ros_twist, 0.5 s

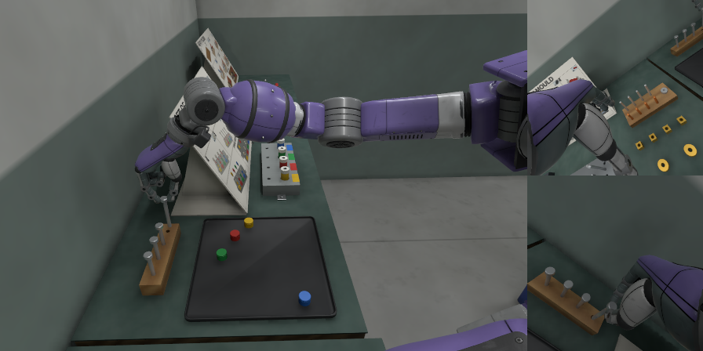R 738 -208 125, 0 0 -100, 99 10 0, 4, tips 15 32 124, 16 58 125, 7 43 71, -10 40 63. L 430 238 232, 0 0 -100, -100 0 0, 96, tips 15 12 123, 21 -106 124, 4 -106 125, -13 -107 122. Base. Camera 528 326 516, 0 -84 -54, -100 1 -1

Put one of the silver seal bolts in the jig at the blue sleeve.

right_twist: {linear: {x: -0.206, y: -0.016, z: 0.023}, angular: {x: 0.00, y: -0.01, z: -0.03}}
right_gripper: {position: 0.000}
right_thumb: {thumb_x: 0.000, thumb_y: 0.000, thumb_z: 0.000}
right_index: {index_x: 0.000, index_y: -0.003, index_z: 0.001}
right_middle: {middle_x: 0.000, middle_y: 0.000, middle_z: -0.010}
right_ring: {ring_x: 0.000, ring_y: 0.002, ring_z: -0.010}
left_twist: {linear: {x: 0.000, y: 0.000, z: 0.000}, angular: {x: 0.00, y: 0.00, z: 0.00}}
left_gripper: {position: 0.096}
left_thumb: {thumb_x: 0.000, thumb_y: 0.000, thumb_z: 0.000}
left_index: {index_x: 0.000, index_y: 0.000, index_z: 0.000}
left_middle: {middle_x: 0.000, middle_y: 0.000, middle_z: 0.000}
left_ring: {ring_x: 0.000, ring_y: 0.000, ring_z: 0.000}
cmd_vel: {linear: {x: 0.000, y: 0.000}, angular: {z: 0.000}}
